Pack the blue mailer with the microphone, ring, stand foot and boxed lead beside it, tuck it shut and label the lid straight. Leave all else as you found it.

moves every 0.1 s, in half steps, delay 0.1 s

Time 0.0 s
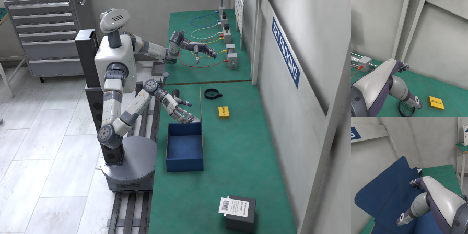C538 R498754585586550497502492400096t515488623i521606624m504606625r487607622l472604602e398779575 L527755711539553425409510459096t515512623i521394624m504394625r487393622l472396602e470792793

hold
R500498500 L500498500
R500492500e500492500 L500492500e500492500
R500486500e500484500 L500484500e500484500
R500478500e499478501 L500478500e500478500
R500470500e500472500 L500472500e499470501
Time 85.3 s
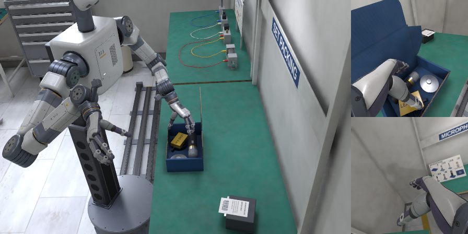C538 R441681452579550466465492407096t515488623i521606624m504606625r487607622l472604602e345706480 L484776577486593467413504548096t515512623i521394624m504396625r488399623l471399604e454744687

R512510512500490502500t500512501i500488501m500488500r500488500l500491505 L500490510t500488501i500512501m500512500r500508499l502507503
R531526529498476506500t500511501i500487501l500492504 L501474524498496502500t500484501i500513501r500510499l501508504
R544536542498466510500t500514501i500487501m500488500r500489500 L501462534498494502500t500485501i500513500m500512500r500510499l501511504
R546538548498464510500t500513500i500488500m500488500r500488500l501490504e492504504 L499458536498494502500t500487500i500512500m500512500r500511500l500512502
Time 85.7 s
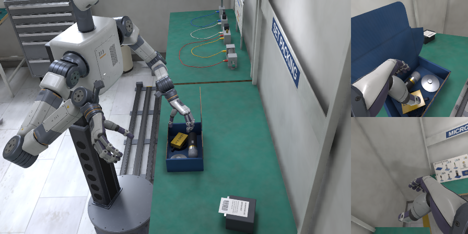C538 R446685456581553474476490403081t515498624i521594625m504596625r488596622l472596607e344707480 L484773580486593466412503547078t515499624i521406625m504406625r488405622l473407608e454742689

R546538548498462510500t500513500i500489500m500488500r500488500l500487502e492498502 L501458536498496502500t500486500i500512500m500512500r500512500l500511501
R548540548498462510500t500512500i500490500m500488500r500488500l500487501e494494500 L501460536498496504500t500487500i500513500m500512500r500512500l500512500
R548540546498462510500t500511500i500489500m500488500r500488500l500490500e498488496 L501460536498496504500t500489500i500512500m500512500r500512500l500511500
R548538544498464510500t500510500i500488500m500488500r500488500l500490499 L501460536498494504500t500491500i500512500m500512500r500512500l500505500
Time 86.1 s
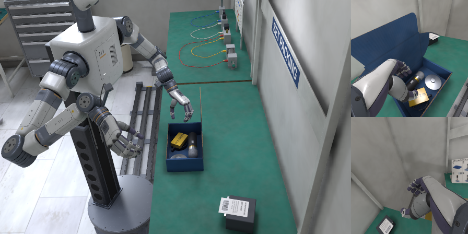C538 R457694468580559498507488401049t515515625i521579626m504579625r488580622l473579609e343706480 L485763588485592464410502543045t515483624i521424625m504422625r488421622l473424609e455737697

R548538546498464510500t500509500i500493500m500489500r500489500l500496500 L501460536498494502500t500492500i500505500m500505500r500510500l500504500
R550538546496462510500t500504500i500494500m500495500r500495500l500496500 L501460536498494502500t500498500i500505500m500505500r500505500l500503500
R548538546498462510500t500503500m500497500r500497500l500497500 L501460536498496502500t500497500i500502500r500503500
R548538546498462510500t500500499 L503460536496496502500i500503500m500502500
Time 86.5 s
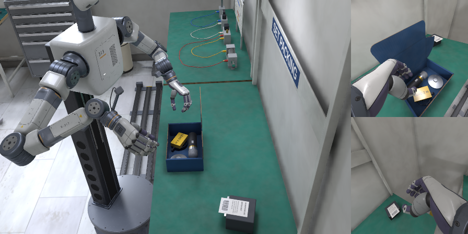C538 R466701478574565516531488406032t515523625i521570626m504570625r488570622l473574609e345702478 L485755595485591462408502540032t515477624i521431625m504430625r488430622l473428609e456733703

R548538544498464510500t500506499i500496499m500497499 L507462536496494504500t500493498i500505499m500502499
R550538544498464512500t500499500i500499500m500499500 L512462538498494504500t500498500i500502500m500501500
R552538546498464510500t500504500i500498500m500499500 L516466537498494504500t500501500i500499500
R552538548498464510500t500500501i500502500m500501500 L518468537496492504500
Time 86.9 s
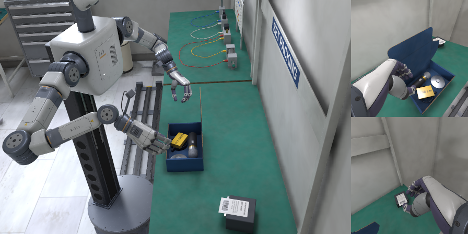C538 R475710488562571534555491417027t515525624i521567625m504568625r488569622l473571609e351697474 L487747603485590460407500536025t515473624i521434625m504432625r488431622l473429609e456726710

R552540548498462510500 L522470539496490504500
R550538548498462510500t500499500 L528472539494488506500e500442540
R550538548498464510500 L534478537494486506500
R552538548496464510500 L539484534494486506500
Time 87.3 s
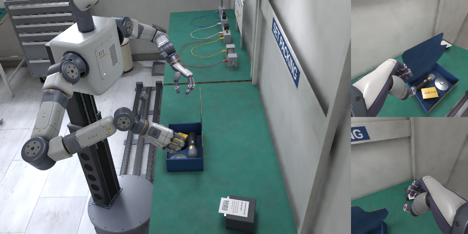C538 R485718499546575548576495435028t515526624i521568625m504569625r488569622l473571609e364705474 L492741611485588455404498529028t515475624i521432625m504432625r488431622l473429609e456715719

R552540548496464510500 L545492530494486506500
R552540548498464510500 L549498526492486506500
R552540550498464510500 L549502524492486506500
R552538548498464510500 L549504524494486506500
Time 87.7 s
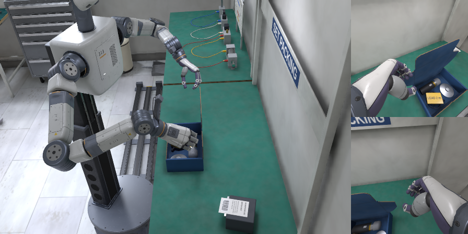C538 R496727509526579556591500458028t515525624i521569625m504569625r488569622l473571609e380712476 L501739617485585449402494519028t515475624i521432625m504432625r488431622l473429609e456707724

R550538548496464510500 L549506522494486508500
R552540550496464510500 L547508520494486508500
R550542552498462510500 L541514512494488506500
R546542550498464510500 L530522501496490502500
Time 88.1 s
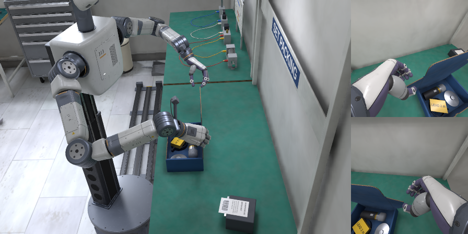C538 R506735520504581559598507484028t515525624i521569625m504569625r488569622l473571609e398716482 L511740621486582445401489509028t515475624i521432625m504432625r488431622l473429609e456706725

R532548549498474506500 L516530489498494500500
R516556549498488502500 L503532482
R501546536 L495524482
R499520516500500500500 L496510490500500500500
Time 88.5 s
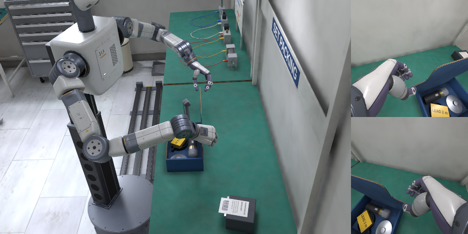C538 R511746531491581558599511500028t515525624i521569625m504569625r488569622l473571609e411719489 L514747618487581443401489506028t515475624i521432625m504432625r488431622l473429609e456712721

hold
hold
R500504502t500501500i500499500m500499500r500498500l500499500 L500504498i500501500m500501500r500501500l500501500
R498518512t500505500i500496500m500496500r500495500l500495500 L498518488t500496500i500504500m500505500r500505500l500505500
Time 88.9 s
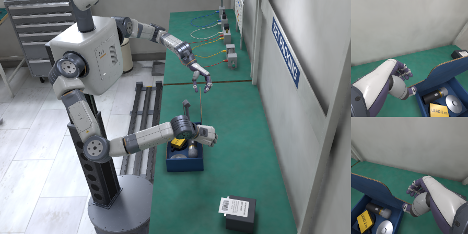C538 R511747531491581558599511500028t515525624i521568625m504569625r488569622l473571609e411720490 L514747618487581443401489506028t515475624i521432625m504432625r488431622l473429609e455714720

R497534522r500495500 L495534476
R495542530t500504500i500496500m500496500r500495500l500495500 L493542470t500496500i500504500m500505500r500505500l500505500
R495540528t500504500i500495500m500496500r500494500l500495500 L493540470t500496500i500505500m500505500r500505500l500505500
R497526518m500496500r500495500l500495500 L495526482t500496500m500505500r500505500l500505500
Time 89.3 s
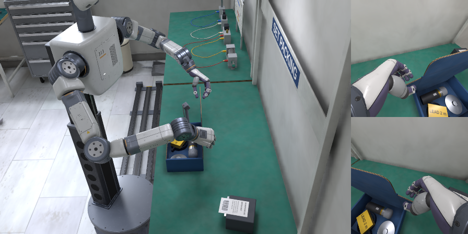C538 R510754536491581558599511499019t515530624i521564625m504564625r488563622l472566609e410723492 L513754613487581443401488506019t515471624i521437625m504437625r488437622l473435609e455720716

Rt500503500i500495500m500496500r500494500l500495500 Li500505500m500505500r500505500l500505500
Rt500504500i500495500m500495500r500494500l500495500 Lt500496500i500505500m500505500r500505500l500506500
R500500500500502500500t500504500i500495500r500494500l500495500 L500500500500498500500t500496500i500505500m500505500r500505500l500506500
R496500500500516500500t500504500i500495500m500495500r500494500l500495500 L496500500500484500500t500496500i500505500m500505500r500505500l500506500
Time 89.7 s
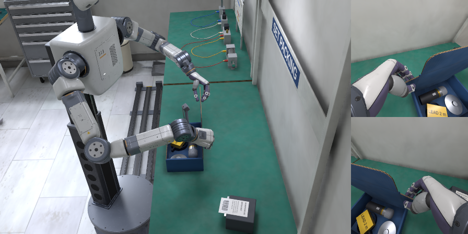C538 R510756538491581558599511499009t515534624i521558625m504559625r488556622l472559609e409724493 L512756611487581443401489506009t515467624i521443625m504444626r488443622l472441609e454723714

R492502500500530500500t500504500i500495500m500495500l500495500 L492500498500470500500t500496500i500505500m500505500r500505500l500505500
R486500501500536500500t500499500i500495500m500495500r500499499 L488500498500464500500t500496500i500505500
R486500501500538500500i500496500m500495500 L486500499500462500500t501494498i500503499m500502499r500501499l500504500e477544467
R488500502500538500500t501514495i499494497m500498498r501496498l500497500 L488500496500460500500t502480492i499508496m500504497r500503498l501502499
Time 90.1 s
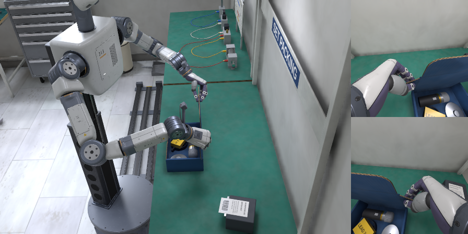C538 R509756538503581558597511479003t515535625i521552626m504553625r487554622l472554609e405726492 L511756611499581441402489486002t515465625i521448626m504448626r488447622l472447610e450730710

R490500504500538500500t503527489i499489494m500496497l501498499 L490500496500460500500t505468484i499513492m500507495r500505498l502503499
R490500506500538502500t505535483i499485491m501493495r501495498l501497499e482518511 L490500494500462500500t505466483i499514493m500508496r501504498l502504499
R488500506500538502500r501494497l502497499 L488500494500462500500i498515493m501509496r501505498l501503499
R488500506502540500500t504531484i499484492l501498499 L488500494500460502500
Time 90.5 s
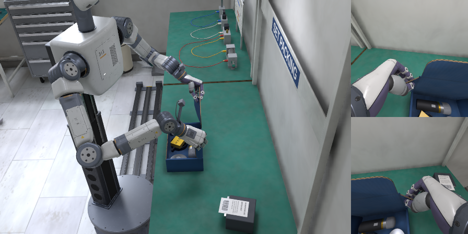C538 R507756538519581555588511453000t515539624i520551624m504552624r488553622l472553609e400730494 L510756611516581443409489459000t514462623i520450624m503448625r488447621l472448610e445739701

R490500506502540500500m500492496l501498499 L490500494500460502500i500516492m501509495l502503499
R492500506500538500500 L490500492500460500500l501502499e493534436
R492498508500538500500t504531485l501499500 L490500490500462500500
R492498510500540500500 L490500490500462500500
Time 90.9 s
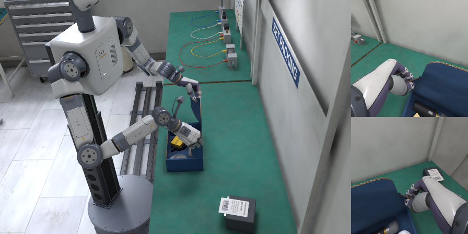C538 R506757539534581548572511431000t515539623i521551624m504552624r488553621l472552609e398736500 L508756610531581450425489435000t515462624i521450624m504449625r488448621l472449609e442747689

R492500510502540502500 L492500490500462502500
R492500510502538502500 L492500488500460502500
R494500510500536500500e516518537 L494500488500464500500e487520428
R496500508500524500500 L496500492500478500500e488512452
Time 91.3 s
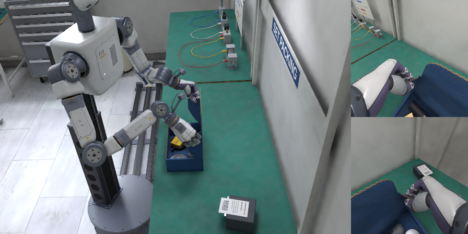C538 R505756541546581537549511414000t515539624i521551624m504552624r488553621l472552609e399742508 L507756609543581461445489417000t515462624i521450624m504449625r488448621l472449609e440753674

hold
hold
hold
R502500500t502516494i499491496m500496498r500498499 L502500498t502483494i499508497m500504498r500502499l501501500e496502492
R502496498t500499500i500499500m500499500r500499500l500501500 L502496500t500501500i500501500m500501500r500501500l500499500e490504488
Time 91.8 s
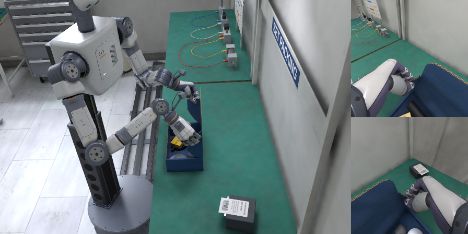C538 R505756541548581533543511410000t515539624i521551625m504552624r488553621l472552609e400743511 L507756608546581464451489414000t515462624i521450624m504449625r488448621l472449609e439754669

R494482490500492500500t500498500i500502500m500502500r500502500l500502500 L496482508500510502500t500502500i500498500m500498500r500498500l500498500e480504499
R487466481500482500500t500496500i500504500m500504500r500504500l501503500 L489466518500520500500t500504500i500496500m500496500r500496500l499496500e474502511
R485458473500476500500t500491500i500513500m500511500r500514501l500513500 L487460529500524500500t501509500i500488501m500485502r500486501l500486500e473500523
R487462467500472500500t500479499i500523500m500517500r500522500l502527499 L491464534500526500500t501522499i500477501m500476500r500478500l502473499e486496541
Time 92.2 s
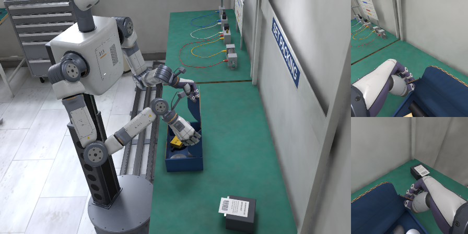C538 R504753539546581536549511413004t515535624i522553625m504554624r488555622l472555609e399741508 L506753610543581460445489417004t514466624i520448624m504447625r487446622l471446609e435755669

R503480468498468498500t500481500i500520501l501524499 L505480532502530496500t501518500m500481500r499480500
R519496467494466494500t500489500m500514501r500511499l500514499 L521496531506534494500t500510500i500486500m500489499r500488499l500487500
R529506465494464494500m500508501l499502500 L531504533508536494500l500497500
R531508467494464494500t500501500i499502500 L533508533506536494500
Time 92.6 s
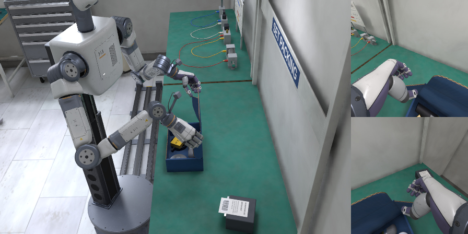C538 R503748533538581544567508426042t515516624i522575625m504572625r488576622l473580609e396735498 L506748616535581453428492431044t515484624i521426626m504424626r487423622l472420609e433752681

R531510467494466492500 L531510531506536492500
R527512471494466492500 L527512527506534492500e503454584
R519518481496464494500 L521518517504534494500e503454574
R512526494498464496500 L514526505502536496500e503456562
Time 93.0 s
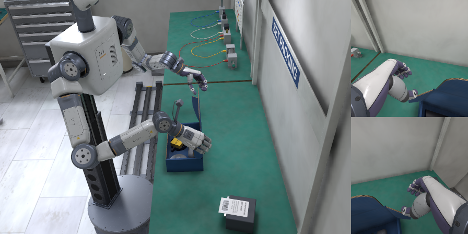C538 R509750526530582549584502446045t515517624i521577626m504576625r487577622l472579609e396729491 L513750623526582449412499452045t515484624i521424626m504423626r487422621l472420609e434744698

R504532504500464496500 L506530496500536496500e502460552
R496530512500466496500 L496530488500534496500
R483524519498468492500 L479524481500532492500
R469516527497468486500 L467516473500532488500
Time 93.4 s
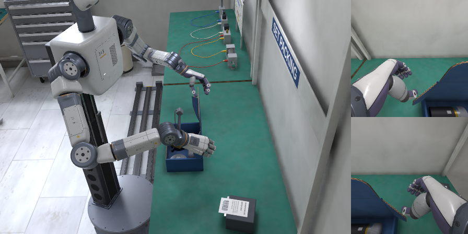C538 R510757527518582555596498472045t515517624i521577626m504576625r487577622l472579609e397725488 L513757621514582444402502479045t515484624i521424626m504423626r487422621l472420609e434735711

R463512536497468486500 L463512469502532488500
R468508539498468488500 L464508463502532488500
R478508545498468492500 L474508459502532492500
R488506545496466496500 L484506457504534496500
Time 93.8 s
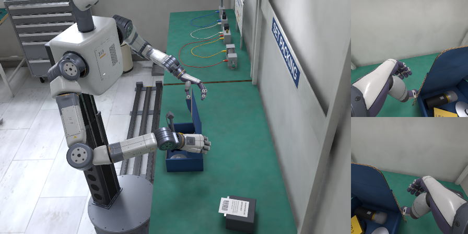C538 R504759534513581557599489493044t514518624i521577626m504576625r487577622l472579609e393725487 L506759616508581443401510500045t514483624i521424626m504423626r487422621l472420609e434732714

R494506542496464498500t502498501 L492504458504536498500t502501501
R498504538496464498500t503498501 L497502464504536498500t503501501
R499502534496464498500t504499501 L497502468504536498500
R497502532496466498500 L493502470504532498500t504499501
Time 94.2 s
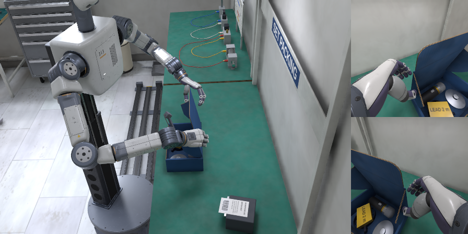C538 R501760542500583556597487518045t513516624i521577626m504576625r487577622l472579609e398725489 L504760607496583445404513526046t513484625i521424626m504423626r487422621l472420609e445727715

R481512521496480492500t505500500 L479512481502520492500t504499500
R460524510497492486500 L462526494499508486500t505499500
R448532502499500484500 L450532500499500484500
R450536502501502482500t503501500e438514495 L450534500499498482500
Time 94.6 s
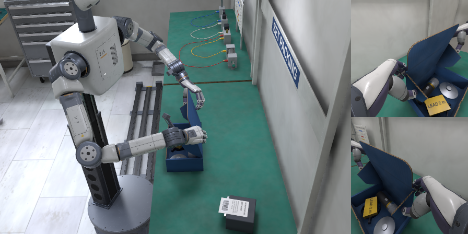C538 R498763546496585553592483535046t515516625i521577626m504576625r487577622l472579609e398727490 L500763604492585447411517542045t515483625i521423626m504423626r487422621l472420609e448725716

R456540502499502482500e442514498 L456540500499498482500i501500500
R462546502499500484500i500498500 L462544502499498484500
R466548501499500486500 L464546501499498484500i501501500
R468546499499500486500t503502500 L466546501499500486500i500502500
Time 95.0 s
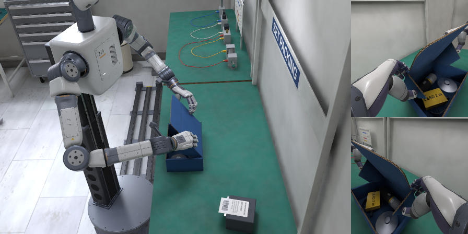C538 R489770547507585553589471534047t515515625i521579626m504577625r487577622l472579609e386730490 L491771604503585447413528541046t515484625i521422626m504423626r487422621l472420609e433732715

R478530499i500497500 L478530501500500490500
R490514500500502498500t503503500 L492514500t503498499
R500506500t503504500 Li499502499m501501499
L500504500500498502500t503497499i499503499
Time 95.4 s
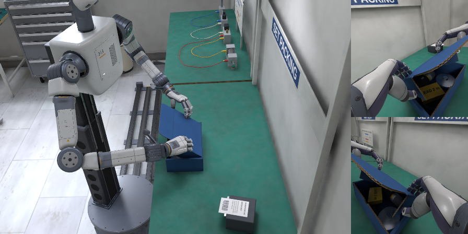C538 R485776547513584553587465534048t515515625i521578626m504578625r487577622l472579609e380733492 L486776604509584446416535541048t515485625i522422626m504422626r487422621l472420609e423735712

Ri500497499 Lm501501500
Rt502504499 Lt501496500m500501500r500505500l500506500
R493496484500504502500t502495500i500507500m499507500r500508500l501506500 L498502500506498508500t501498501i500500501m500499501r500503501l500503500e520496505
R484482457498510506500t502493500i500508500m499509500 L492506502519496517500t500508502i500491502m499490501r500491502l500495500
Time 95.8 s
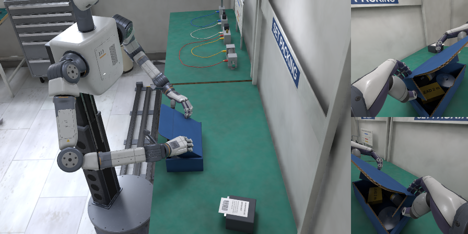C538 R485776547513584553587465534047t516515625i521577625m504578625r487577622l472579609e380733492 L486777604509584446416535541048t515485624i521423625m505422625r487423621l472421609e423735712

R468472445498518508500t502492500i500509500m499508499r500507500 L486510505527496523500t501519501i500484501m499482500r500478501l500478497
R448470454498524508500t499495500i500503500m500503500l500502500 L482512505531496525500t501519500i500482500m500482500r501483500l500477495
R429474475498524510500t498499500m501499500l499502500 L482510505531496527500t501518498i500486499m500484499r501487499
R424476493498522510500t498500500 L482512505531496527500t500508499i500488498m500489499r500487497
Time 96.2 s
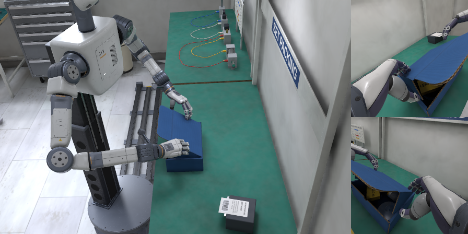C538 R478772538515585550592470524063t517508625i521586625m503587625r487586622l473586609e371726486 L484778605498592461411517542080t515500626i521406626m504405626r487406623l472404607e431735712

R429486519498520508500l499501500 L490512506527498527500m500493499r500489497
R444504550498516506500l500501500 L500510504519502525500i499496499
R455516572500514506500 L506508504513504523500m499502501r500501500
R457520578500514506500 L510508504511506524500i499503501m498504501r500504501
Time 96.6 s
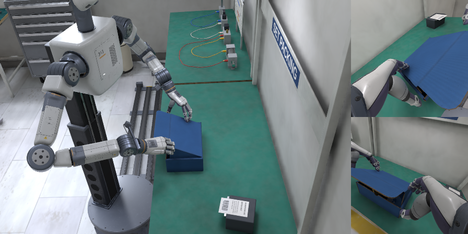C538 R463769541517587546596475511062t515508625i521585625m504585625r487586622l472588609e357720484 L481779606483596477410494543096t515508624i521394624m505392624r488393620l472399604e440737707

R457518576498514506500 L510508504511506524500i500504501m498505502r500505502
R457518574498514506500 L510506504511506524500m498506502
R457520574498514506500 L508506504511506522500m497506501
R455520576498512504500 L508508506511506522500m497507501
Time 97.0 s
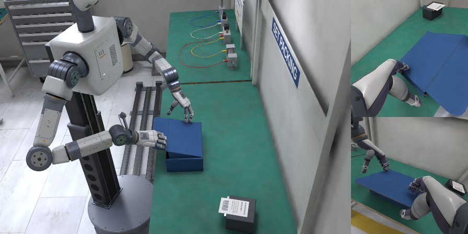C538 R453774559518588544598480499062t515508625i521585625m504585625r487586622l473588609e344736504 L483780607466593486415476546095t515508624i521402626m505394625r488398622l472399604e450736703

R455518576498512504500 L508508506509506524500m497507501
R455518576498512506500 L508508504509506524500
R466528559498510506500 L516504491509502522500m498505501
R483546531 L531500469509496518500
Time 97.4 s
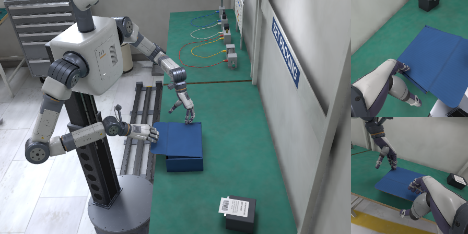C538 R444777573519589542598483492062t515508625i521585625m504585625r487586622l473588609e335741521 L484780608454588492420463548093t515508624i521403627m504399625r488398622l472399604e454736700

R496558506 L544498448507490514500
R502558496500500500500 L550494438504488510500m501498500
R502556496 L548492438504488510500m502497500
R500550500 L546490444504490510500
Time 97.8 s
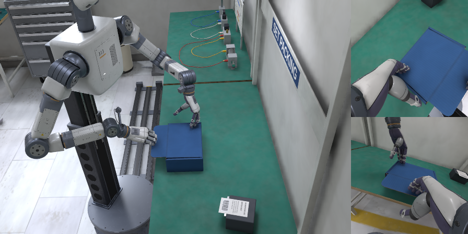C538 R442789577519589541598484490062t515508625i521585625m504585625r488586621l473588609e333742528 L493779597445583493422452541091t515508624i521403627m503402626r488398622l472399604e464739683

R498548500 L546492446504490510500m501498500
R498546500 L548492444504488510500
R500546500 L544500446504490512500
R500542498r498499501 L538514454505492514500
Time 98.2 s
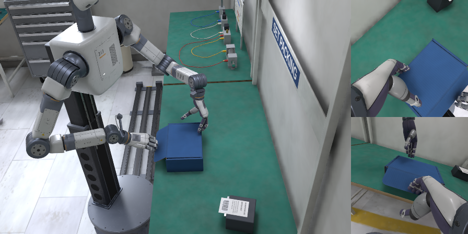C538 R442797577519589541598483490062t515508625i521585625m504585625r488586621l473588609e333743529 L501777587440579492424445534092t515508624i521403627m504399626r488398622l472399604e470739671

R500540498 L529528467505496516500
R500538500m499501500 L515538483503500516500
R500528500 L504534496503504516500
R502510500 L498516500503504514500
